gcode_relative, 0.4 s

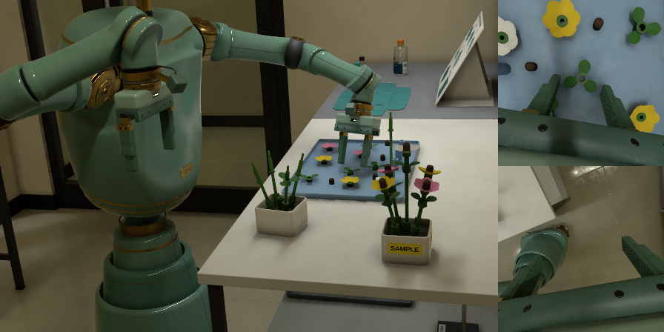R 361 -441 1083, 0 0 -100, 0 -100 0, 110. L 504 264 838, -7 -34 -94, -97 24 -1, 58. Base. Camera 1047 -1427 1457, -42 84 -33, 90 42 -8

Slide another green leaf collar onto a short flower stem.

T2 G91 G1 X0.2 Y-0.6 Z-14.0 A0.0 B0.2 C-0.3 S57.6
